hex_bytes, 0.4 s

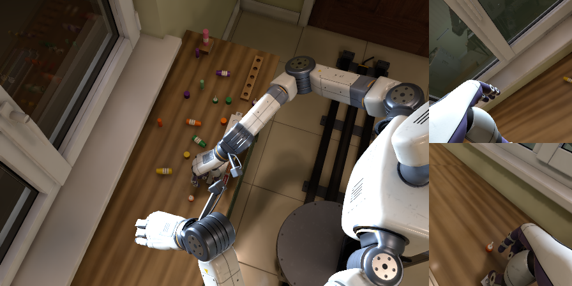R -20 1299 429, 3 96 -27, -99 0 -10, 21, tips 15 22 124, 15 72 125, 6 44 74, -10 40 66, -21 39 59. L -97 972 204, 0 100 0, 94 0 -33, 96, tips 15 12 123, 21 -106 124, 4 -106 125, -13 -107 122, -28 -104 102. Base. Camera 2144, 1 92 40, 100 -1 0

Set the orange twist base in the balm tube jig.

891A158E283A749721C718027FA8068018137FF800800800800800800800800800800800800800800800000800800800800800800800800800800800800800800800800800800
